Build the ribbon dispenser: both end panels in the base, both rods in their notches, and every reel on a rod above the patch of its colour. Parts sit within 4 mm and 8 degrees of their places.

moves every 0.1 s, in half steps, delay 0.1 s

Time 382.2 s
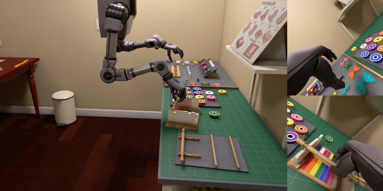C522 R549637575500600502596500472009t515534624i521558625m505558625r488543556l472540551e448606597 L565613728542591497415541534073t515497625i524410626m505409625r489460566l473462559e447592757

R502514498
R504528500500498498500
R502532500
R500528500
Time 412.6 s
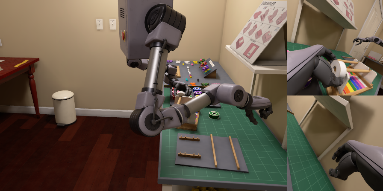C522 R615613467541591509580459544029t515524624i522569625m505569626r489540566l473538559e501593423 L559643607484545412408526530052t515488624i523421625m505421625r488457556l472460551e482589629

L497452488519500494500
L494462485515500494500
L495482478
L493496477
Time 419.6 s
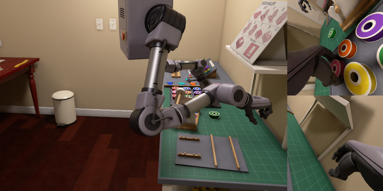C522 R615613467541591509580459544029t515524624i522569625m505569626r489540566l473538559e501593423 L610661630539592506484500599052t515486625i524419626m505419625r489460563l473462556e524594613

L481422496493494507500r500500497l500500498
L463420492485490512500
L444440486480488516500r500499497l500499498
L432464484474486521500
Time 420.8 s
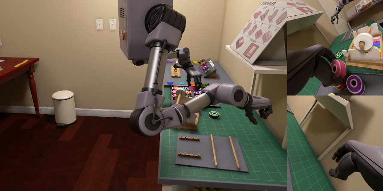C522 R615613467541591509580459544029t515524624i522569625m505569626r489540566l473538559e501593423 L579637621506596473451527583052t515486624i524420625m505420625r488458556l472460551e491587633

L461490492472484523500
L465492494472482521500
L471492495472482521500
L473494497472482523500
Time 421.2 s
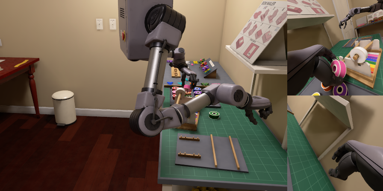C522 R615613467541591509580459544029t515524624i522569625m505569626r489540566l473538559e501593423 L570634619496589454437533570052t515486624i524420625m505420625r488458556l472460551e484582637

L478496499472484523500
L482498498474484523500
L486500500474482523500
L486500500472482523500
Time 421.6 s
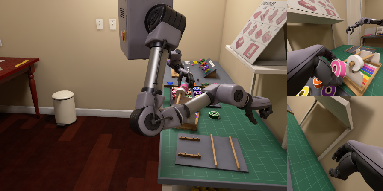C522 R615613467541591509580459544029t515524624i522569625m505569626r489540566l473538559e501593423 L565633618489577438423533555052t515486624i524420625m505420625r488458556l472460551e481579639

L486500500472482523500
L488500499474484523500
L490500499480486516500
L494500499485490512500
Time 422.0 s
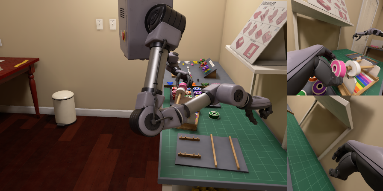C522 R615613467541591509580459544029t515524624i522569625m505569626r489540566l473538559e501593423 L562632617486562423412528538052t515486624i524420625m505420625r488458556l472460551e480579639

L496500500t503485498r500499500l500499500
hold
L500498500500500500500
hold
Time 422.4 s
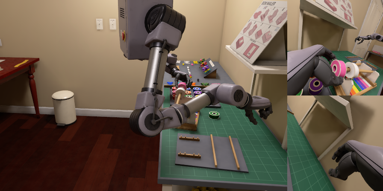C522 R615613467541591509580459544029t515524624i522569625m505569626r489540566l473538559e501593423 L562632617487556418409526532052t516486624i524420625m505420625r488457556l472460551e479579639

L500500496
L496506480500502500500
L490510465498502502500t500485498
L488510463
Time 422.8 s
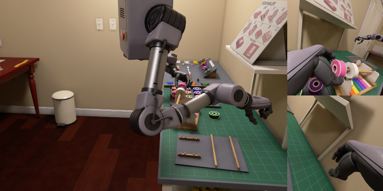C522 R615613467541591509580459544029t515524624i522569625m505569626r489540566l473538559e501593423 L561632615486556418409526533052t516487624i524420625m505420625r488457556l472460551e479579639

L491506471
L493504473
L493504473
L493498475504500500500
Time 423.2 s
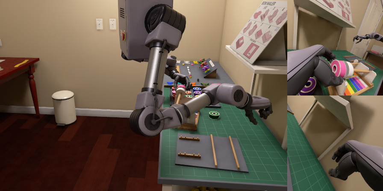C522 R615613467541591509580459544029t515524624i522569625m505569626r489540566l473538559e501593423 L559634609485555418409525533052t515486624i524420625m505420625r488457556l472460551e476581636

L492492479506500499500
L494492479
L494500479
L495508478498500498500
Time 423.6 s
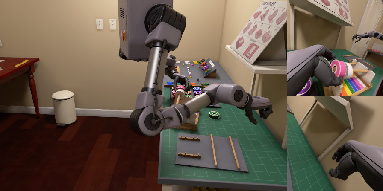C522 R615613467541591509580459544029t515524624i522569625m505569626r489540566l473538559e501593423 L557633604485557419409524534052t515486624i524420625m505420625r488457556l472460551e472579636

L496512484496500500500
hold
hold
hold
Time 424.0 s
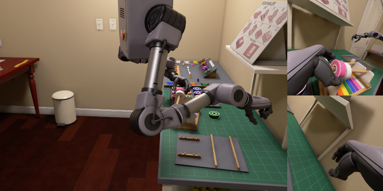C522 R615613467541591509580459544029t515524624i522569625m505569626r489540566l473538559e501593423 L557635600485556418409525533052t515486624i524420625m505420625r488457556l472460551e471581634

hold
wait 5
Lt502486498
L500502500t501493500i500504500m500503500
Lt500499500i500499500m500499500
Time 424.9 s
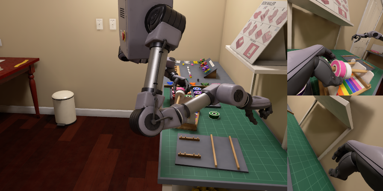C522 R615613467541591509580459544029t515524624i522569625m505569626r489540566l473538559e501593423 L557635600485556418409525533052t515487624i524420625m505420625r488457556l472460551e471581634

L500502500t500501500
Li500499500m500499500
Lt500501500i500499500m500499500
L500500504t500501500i500498500m500498500
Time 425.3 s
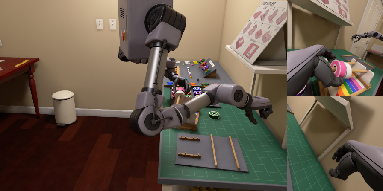C522 R615613467541591509580459544029t515524624i522569625m505569626r489540566l473538559e501593423 L557635600485556418409525533056t515489624i524418626m505418626r488457556l472460551e471582633

L507496527t500505500i500495500m500495500r500501501l500500501
L516490553502500500500t500508500i501492500m500492500r500502505l500501504
L523490558513502494500r500501505l501503505
L522494548525502491500r500501505l501502506
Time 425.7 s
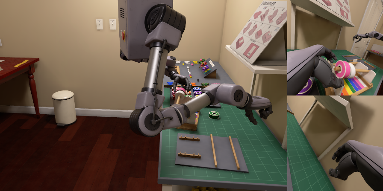C522 R615613467541591509580459544029t515524624i522569625m505569626r489540566l473538559e501593423 L558634605485556418409525533065t515493624i524413626m505413626r488458557l472460552e474581636

L517502526533502488500r500501505
L514504515537500488500r500501505l500500503
L513504507537500488500
L515504506537500488500
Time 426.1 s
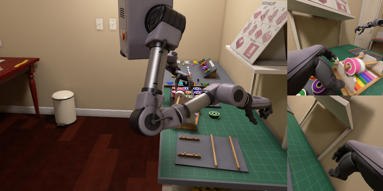C522 R615613467541591509580459544029t515524624i522569625m505569626r489540566l473538559e501593423 L563635613490575435411523540073t514497624i524409626m505409626r489460565l473462559e474577640

L513508507537502488500
L513508507537502488500
L513506505537502488500
L515506504539502485500
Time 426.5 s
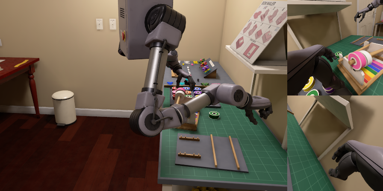C522 R615613467541591509580459544029t515524624i522569625m505569626r489540566l473538559e501593423 L566637616497590457414519547073t514497624i524409626m505409626r489460566l473462559e471575640

L513506505537500486500
L513508505537500488500
L513510507537502488500
L513510507537502488500
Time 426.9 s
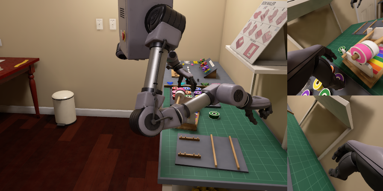C522 R615613467541591509580459544029t515524624i522569625m505569626r489540566l473538559e501593423 L569638618505598481416514552073t514497624i524409626m505409626r489460566l473462559e468579635

L513508507539502485500
L513510505539500487500
L513510505539500487500
L515512504537502488500
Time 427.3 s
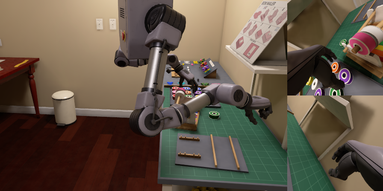C522 R615613467541591509580459544029t515524624i522569625m505569626r489540566l473538559e501593423 L572640620514599508417507556073t514497624i524409626m505409626r489460566l473462559e466588623

L513522507535502488500
L511536507533500488500
L506546501521500494500
L502548500
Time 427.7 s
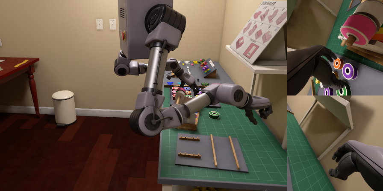C522 R615613467541591509580459544029t515524624i522569625m505569626r489540566l473538559e501593424 L574645622522593530418501557073t514497624i524409626m505409626r489460566l473462559e467597606

L500532502
hold
hold
hold
L500520500
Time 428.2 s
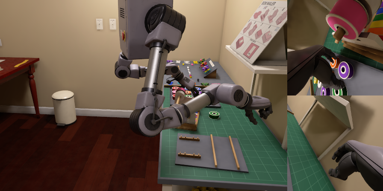C522 R615613467541591509580459544029t515524624i522569625m505569626r489540566l473538559e501593423 L574651622522592532418500558073t514497624i524409626m505409626r489460566l473462559e468599601

L500542500t501499500i500501500m500501500
L500550500t501495500i500505500m500505500
L502542500t500492500i499508500m500508500
L500526500t500489500i499510500m500510500
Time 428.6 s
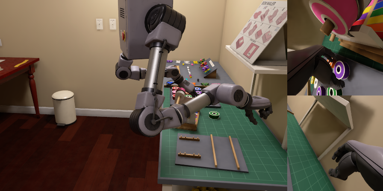C522 R615613467541591509580459544029t515524624i522569625m505569626r489540566l473538559e501593423 L575657622522592532418500558070t515496624i524411625m505411626r489460566l473462559e469600599

L500510500t500489500i499510500m500511500
Lt500498500i500501500m500502499
Lt501494500i500501500m500502499r500500499l500500499
Lt501487498i500504499m500504498r500500497l500500497
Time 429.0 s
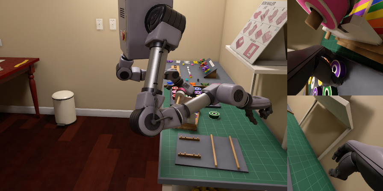C522 R615613467541591509580459544029t515524624i522569625m505569626r489540566l473538559e501593423 L575661622523592532418500558053t515488625i523420626m505420626r489460566l473462559e470601597

Lt501486498i500506499m500506498
L500496500t501485498i499508499m500509498r500500497l500500498
L500472500m500509499r500500497l500500498
L500446500498502500500l500500498
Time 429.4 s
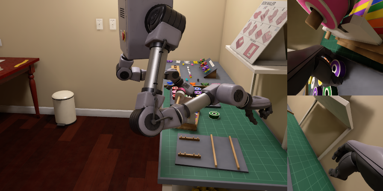C522 R615613467541591509580459544029t515524624i522569625m505569626r489540566l473538559e501593423 L575661622522592532418500558052t515486624i524419625m505419625r489460563l473462556e470601598

L496426502492500503500r500500497l500500498
L494422503483500506500
L492444501473500509500r500499497l500499498
L490470499467498510500
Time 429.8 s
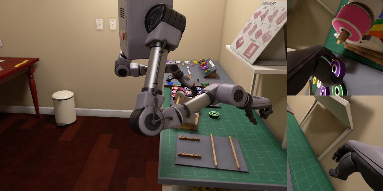C522 R615613467541591509580459544029t515524624i522569625m505569626r489540566l473538559e501593423 L574647622521594526418502558052t515486624i524420625m505420625r489460559l473462554e467597607

L490484499463498512500
L490486499463498512500r500499498l500499498
L490484501463498512500
L488486501463498512500
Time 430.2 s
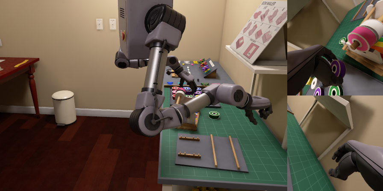C522 R615613467541591509580459544029t515524624i522569625m505569626r489540566l473538559e501593423 L572643621513599503417509555052t515486624i524420625m505420625r488458557l473461552e467588623

L488488499463500512500
L490488499463500510500
L490486499463498510500
L490486501463498512500
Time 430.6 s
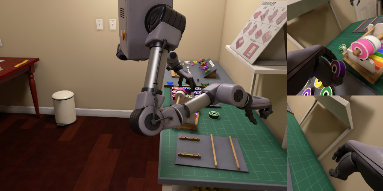C522 R615613467541591509580459544029t515524624i522569625m505569626r489540566l473538559e501593423 L569640620504597477416516552052t515486624i524420625m505420625r488458556l472460551e469579635

L490488499463498512500
L490490499463498512500
L488490497463498512500
L488488499463500512500
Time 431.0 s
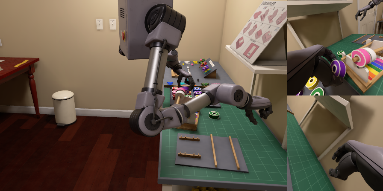C522 R615613467541591509580459544029t515524624i522569625m505569626r489540566l473538559e501593423 L566637619497588453413521545052t515486624i524420625m505420625r488458556l472460551e472575641

L490488499463498512500
L490490497463498512500
L488492497465498512500
L490492497465500512500
